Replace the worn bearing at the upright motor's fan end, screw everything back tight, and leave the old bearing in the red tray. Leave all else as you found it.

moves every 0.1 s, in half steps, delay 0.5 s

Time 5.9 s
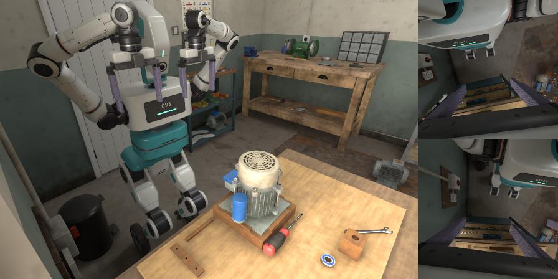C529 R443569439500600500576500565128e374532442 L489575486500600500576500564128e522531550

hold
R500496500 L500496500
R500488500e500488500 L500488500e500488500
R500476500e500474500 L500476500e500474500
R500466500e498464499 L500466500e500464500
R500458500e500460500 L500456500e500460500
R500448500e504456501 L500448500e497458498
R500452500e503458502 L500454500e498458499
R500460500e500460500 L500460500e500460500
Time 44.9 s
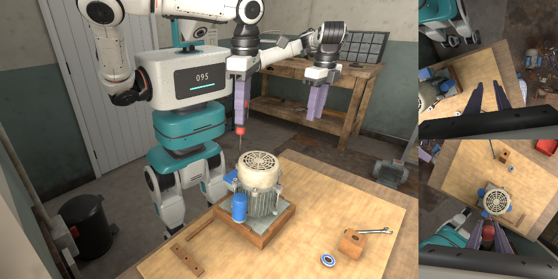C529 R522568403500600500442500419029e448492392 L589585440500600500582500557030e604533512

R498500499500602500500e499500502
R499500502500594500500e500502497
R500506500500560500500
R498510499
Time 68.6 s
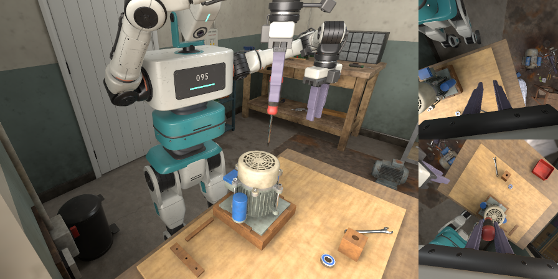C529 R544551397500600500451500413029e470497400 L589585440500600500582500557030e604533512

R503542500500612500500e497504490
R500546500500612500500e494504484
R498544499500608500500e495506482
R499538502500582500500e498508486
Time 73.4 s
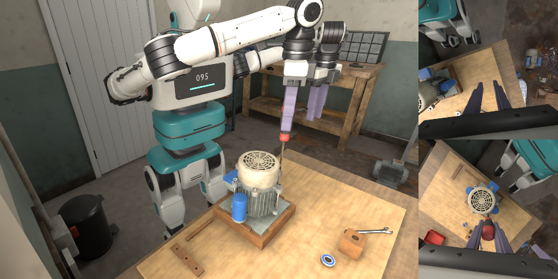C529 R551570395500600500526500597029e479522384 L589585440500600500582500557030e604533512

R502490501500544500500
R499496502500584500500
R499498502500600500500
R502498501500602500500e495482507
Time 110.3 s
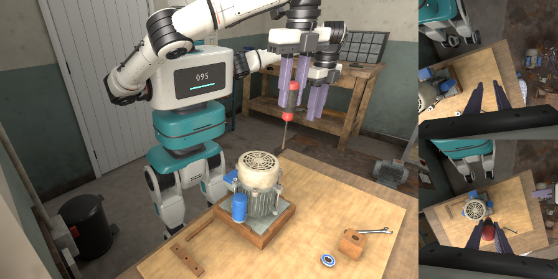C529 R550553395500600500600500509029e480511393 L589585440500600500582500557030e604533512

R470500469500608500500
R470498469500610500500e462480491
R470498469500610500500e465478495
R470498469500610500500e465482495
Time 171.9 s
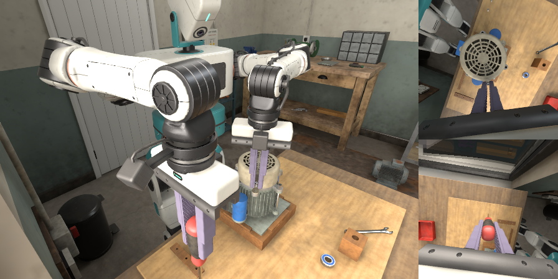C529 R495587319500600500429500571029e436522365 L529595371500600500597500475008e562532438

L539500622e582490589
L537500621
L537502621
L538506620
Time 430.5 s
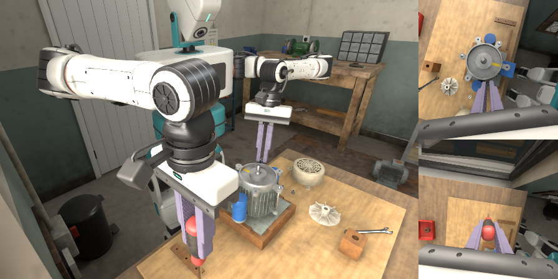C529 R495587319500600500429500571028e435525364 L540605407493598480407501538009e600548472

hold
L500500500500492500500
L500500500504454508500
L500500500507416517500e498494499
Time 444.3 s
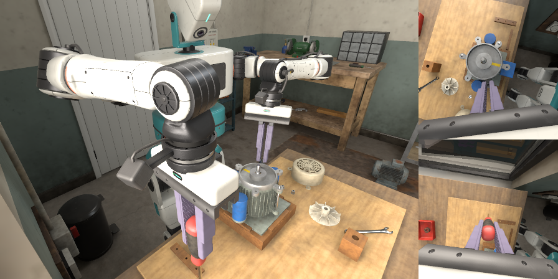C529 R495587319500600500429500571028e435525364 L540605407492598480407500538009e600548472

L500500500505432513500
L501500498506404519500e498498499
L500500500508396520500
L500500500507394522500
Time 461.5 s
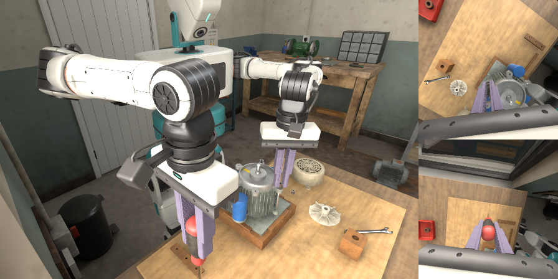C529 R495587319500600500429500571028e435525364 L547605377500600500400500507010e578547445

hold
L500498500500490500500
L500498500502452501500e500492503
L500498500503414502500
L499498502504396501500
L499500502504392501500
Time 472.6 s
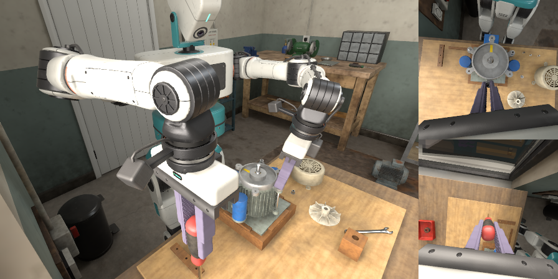C529 R495587319500600500429500571028e435525364 L547605378485598514569500572010e573546441

L500500500483606517500
L500500500484606516500
L500500500484604516500e500500500
L498500499483604517500
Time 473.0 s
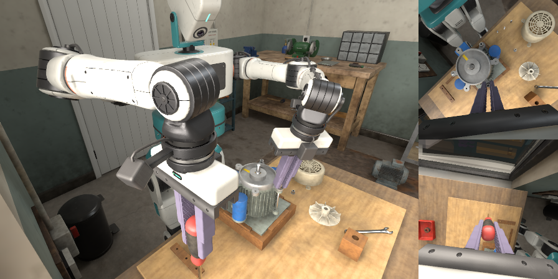C529 R495587319500600500429500571028e435525364 L547605378486598515599515498010e573547441

L498500499483606517500
L500500500484606516500
L500500500484606516500e500500500
L500500500484606516500
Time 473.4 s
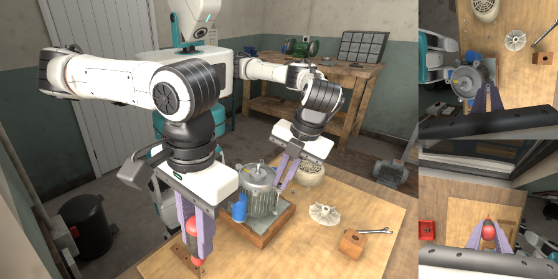C529 R495587319500600500429500571028e435525364 L547605378486598515564521426010e573548441

L500500500484606516500
L500502500484606516500
L500502500484606516500e500502500
L500502500484606516500
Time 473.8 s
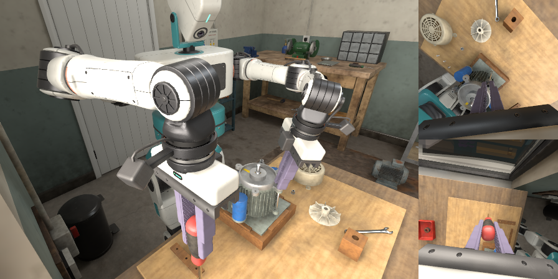C529 R495587319500600500429500570028e435525364 L547605378485598514488513402010e573549441

L500500500484606516500
L500500500486598517500
L500500500490560510500e501498498
L500500500495522504500
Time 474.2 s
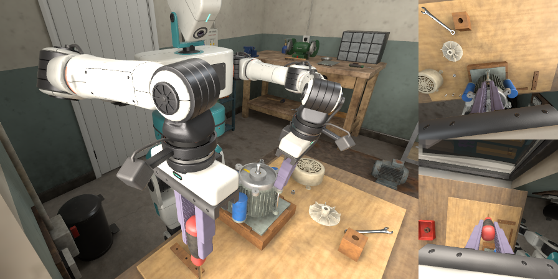C529 R495587319500600500429500571028e435525364 L547605378485598514419497441010e573550441

L500500500499504502500
hold
hold
L500500500500498500508
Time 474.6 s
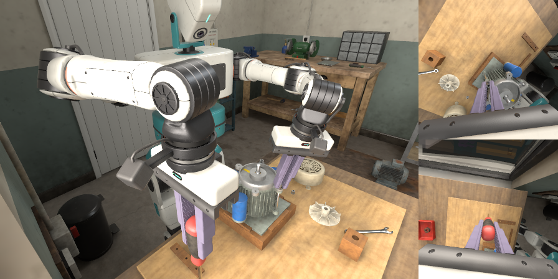C529 R495587319500600500429500570028e435525364 L547605378485598515401485504010e572551440

hold
hold
hold
L500500500501494498500
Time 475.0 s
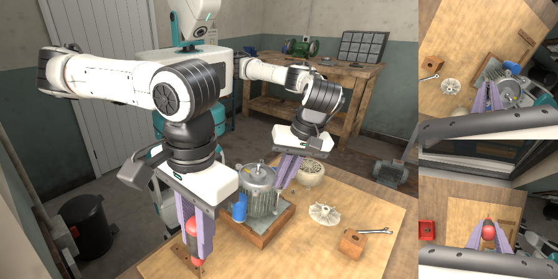C529 R495587319500600500429500570028e435524364 L547605378485598515401484506010e573550441

L500500500507456493500
L500500500514414488500
L500500500515398486500e502498501
L500500500516396484500
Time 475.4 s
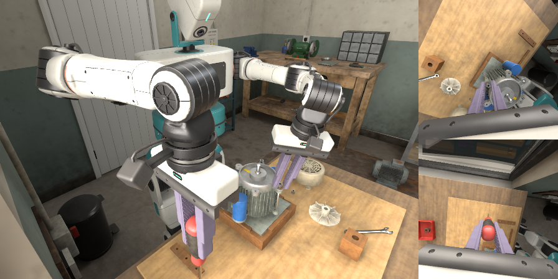C529 R495587319500600500429500571028e435524364 L547605378485598515401484505018e573550441

L500500500516394484500e502490501
L499500502516394484500
L499500502516394484500
L500502500516394484500
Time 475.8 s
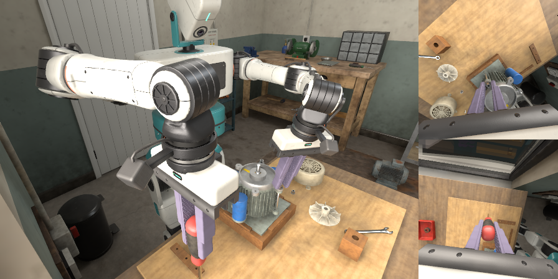C529 R495587319500600500429500571028e435525364 L547606378485598515412494453018e573550441

L501500498516394484500
L500500500516394484500e498492496
L499500502516394484500
L500500500516394484500
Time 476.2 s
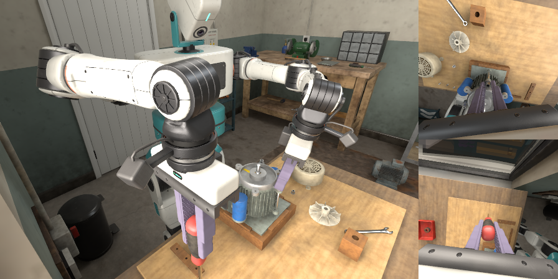C529 R495587319500600500429500570028e435525364 L547605378485598514474510404018e573549441

L500498500518394486500e497494498
L500500500518394486500
L500500500516394484500
L500500500516394484500e500494500
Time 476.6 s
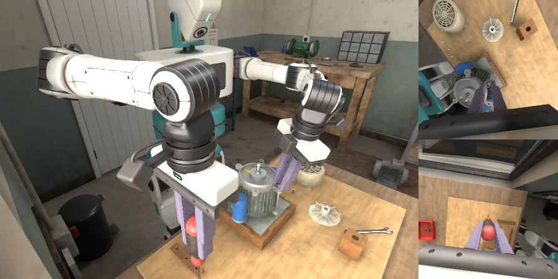C529 R495587319500600500429500571028e435525364 L547606378485598514553520418018e573548441

L502500501516394484500
L500500500516396484500e499488502
L500500500516396484500
L500498500516394484500
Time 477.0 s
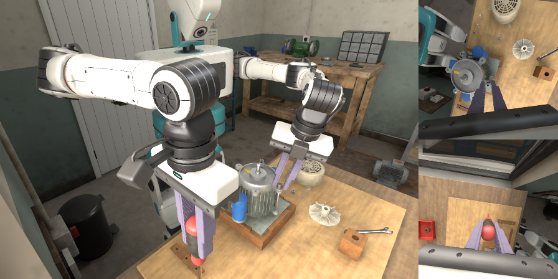C529 R495587319500600500429500570028e435525364 L547606378485598515597517485018e573548441

L499500502516394484500
L500500500516394484500e500492503
L500500500516394484500
L500500500516394484500
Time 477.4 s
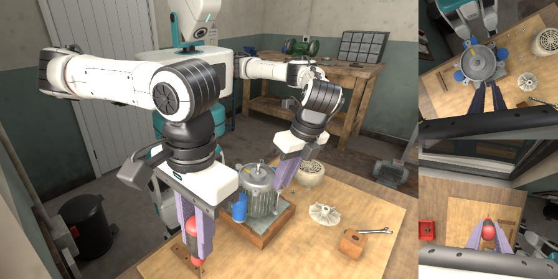C529 R495587319500600500429500571028e435525364 L547605378486598515579502562018e573545441

L500500500515394486500e502490501
L500500500515402486491
L500500500509438491500
L500500500
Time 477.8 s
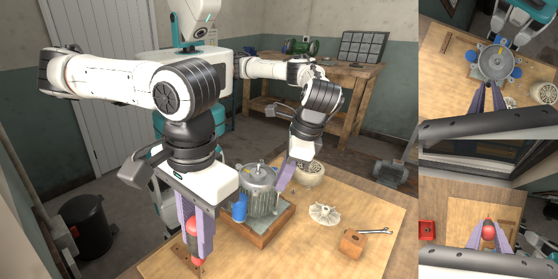C529 R495587319500600500429500570028e435525364 L547605378486598515509486599018e572544441

hold
hold
hold
L500500500500508500500
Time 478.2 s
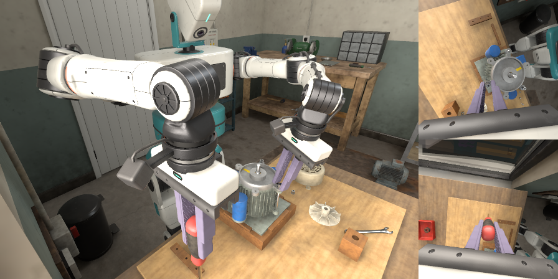C529 R495587319500600500429500571028e435525364 L547606378485598515445479581018e573543441

L500500500495544507500
L500500500488584514500
L500500500484602516500e503506502
L500500500484606516500
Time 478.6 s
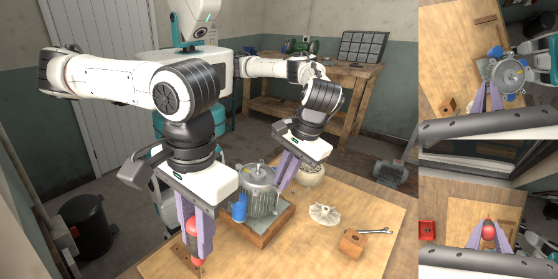C529 R495587319500600500429500571028e435525364 L547605378485598514444480580010e573543442

L500500500484606516500
L500500500484606516500e502506501
L500500500484606516500
L500502500484606516500
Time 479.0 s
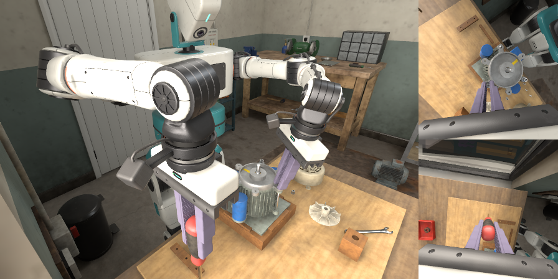C529 R495587319500600500429500570028e435525364 L547605378485598514494485599010e573544441

L500502500484606516500e500502500
L500502500484606516500
L500500500484606516500
L500500500484606516500
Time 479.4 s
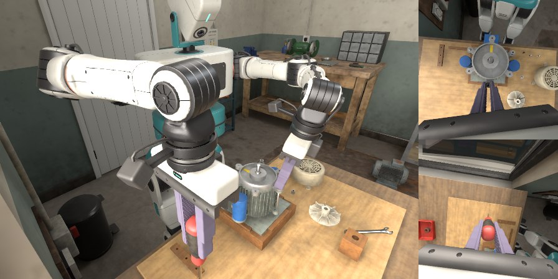C529 R495587319500600500429500570028e435525364 L547605378485598514569500572010e573546441

L500500500484606516500e500500500
L498500499484606516500
L498500499484606516500
L498500499483606517500
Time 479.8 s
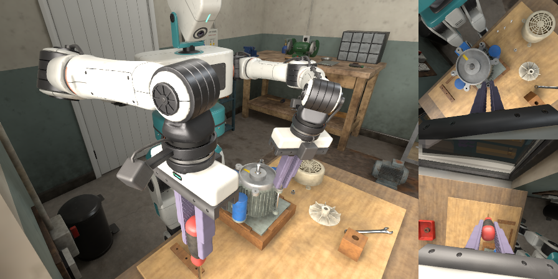C529 R495587319500600500429500571028e435525364 L547605378485598515599515499010e573547441

L498500499483606517500
L500500500484606516500e500502500
L500500500484606516500
L500500500484606516500
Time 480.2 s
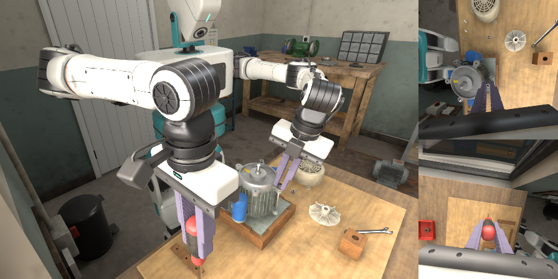C529 R495587319500600500429500570028e435525364 L547605378486598515564520426010e573548441

L500502500484606516500e500502500
L500502500484606516500
L500500500484606516500
L500500500484606516500
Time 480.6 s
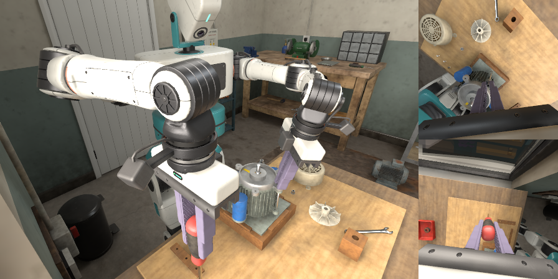C529 R495587319500600500429500571028e435525364 L547605378485598515488513402010e573549441

L500500500484606516500e500498500
L500500500484598516500
L500500500490560510500
L500500500498520503500
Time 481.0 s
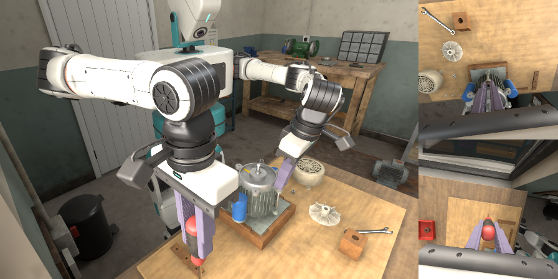C529 R495587319500600500429500571028e435525364 L547605378485598515419497441010e573550441

hold
hold
L500500500500500500508
hold
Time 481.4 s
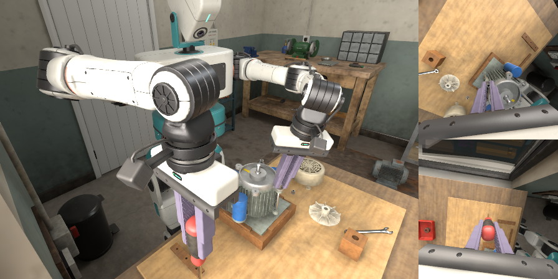C529 R495587319500600500429500571028e435525364 L547605378485598514401485504010e573550441

hold
hold
L500500500504476498500
L500500500510432490500
L500500500515404486500e502494504
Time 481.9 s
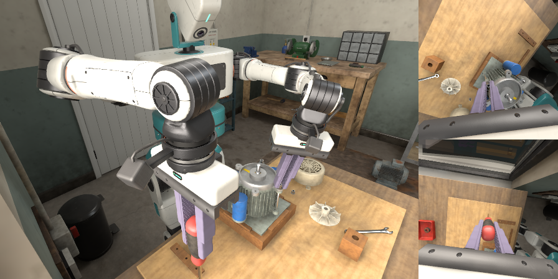C529 R495587319500600500429500571028e435525364 L547605378486598515401485505016e572550440

L500500500516396484500
L500500500516394484500
L499500502516394484500
L500500500516394484500e502494504
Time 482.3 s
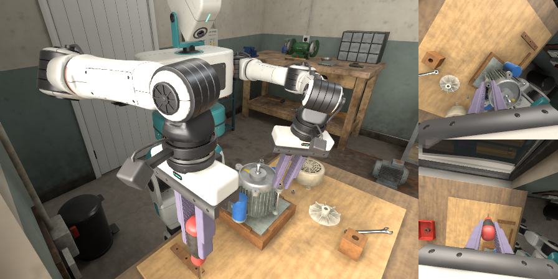C529 R495587319500600500429500570028e435525364 L547605378485598515403488481018e572551440

L500500500516394484500
L500500500516394484500
L500500500516394484500
L500500500516394484500e500492500
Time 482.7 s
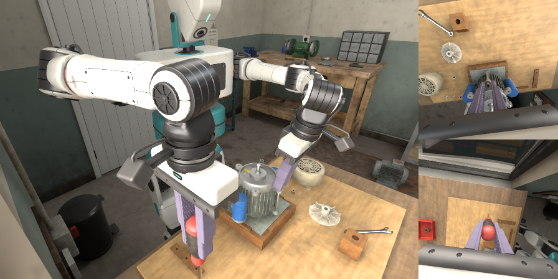C529 R495587319500600500429500570028e435525364 L547605378485598515446504416018e573550441

L500500500516394484500
L500498500516394484500
L502500501518394486500e500494503
L500500500518394486500
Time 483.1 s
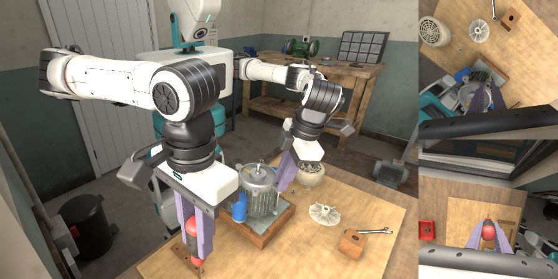C529 R495587319500600500429500571028e435525364 L547606378485598514525518405018e573549441

L500500500516394484500
L499500502516396484500
L500500500516394484500e498488499
L500500500516394484500
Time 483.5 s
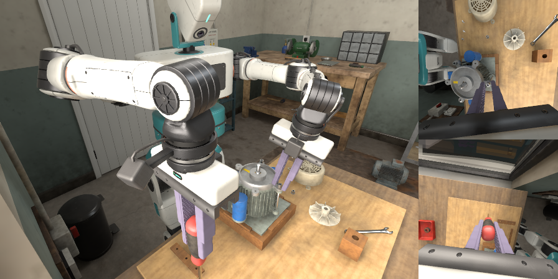C529 R495587319500600500429500570028e435525364 L547605378485598514587520456018e573548441

L500500500516394484500
L500500500516394484500
L500500500516394484500e498492499
L500500500516394484500
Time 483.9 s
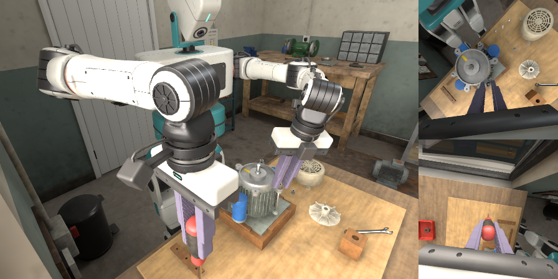C529 R495587319500600500429500571028e435525364 L547606378485598515593509535018e573546441

L500500500515394486500
L500500500515394486500e502488501
L500500500516394484500
L500498500514420488491
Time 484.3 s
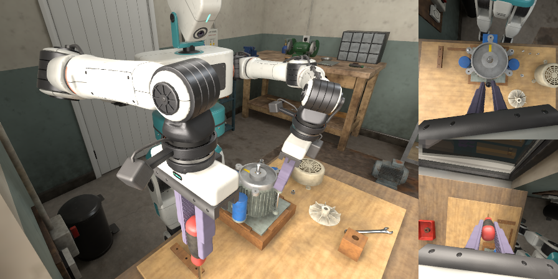C529 R495587319500600500429500570028e435525364 L547605378486598515538492592018e572545441

L500500500506462495500
hold
hold
hold
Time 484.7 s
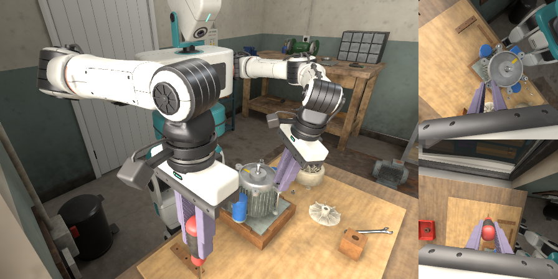C529 R495587319500600500429500570028e435525364 L547605378485598515458480589018e572543441

hold
L500500500495524504500
L500500500490568510500
L502500501485596514500
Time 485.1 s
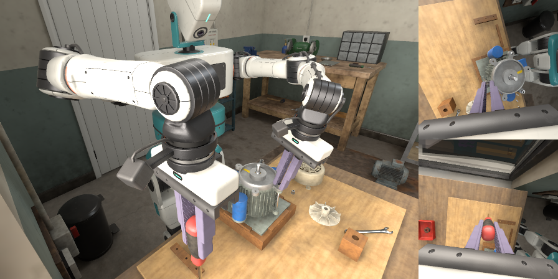C529 R495587319500600500429500570028e435525364 L547605378485598515444479580010e572543441

L500500500484604516500e502504501
L500500500484606516500
L500500500484606516500
L500500500484606516500
